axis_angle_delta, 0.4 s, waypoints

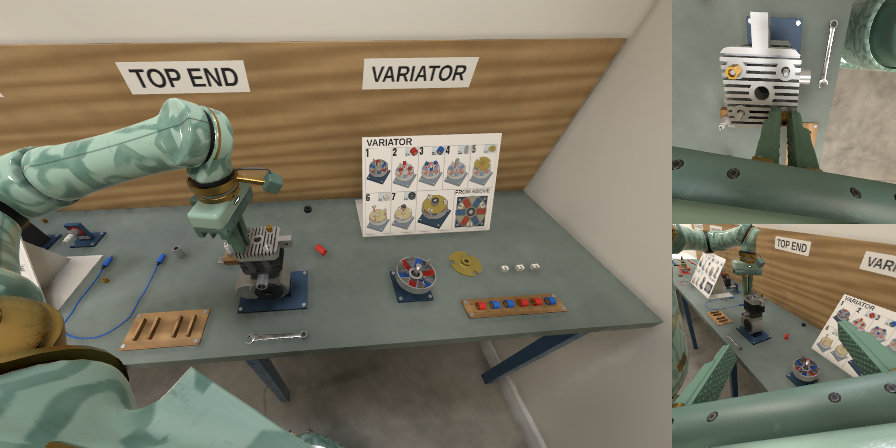R 353 -234 352, 25 96 -12, 91 -19 36, 110. L 335 325 223, 0 0 -100, -95 -32 0, 9. Base. Camera 145 35 563, 65 30 -70, 43 -90 0

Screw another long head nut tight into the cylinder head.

right position: 0.0 0.0 0.0
left position: 0.1 -0.1 0.0; rotation: 0.03 0.07 1.00 0.9; gripper: 1.9
base: 0.0 0.0 0.0
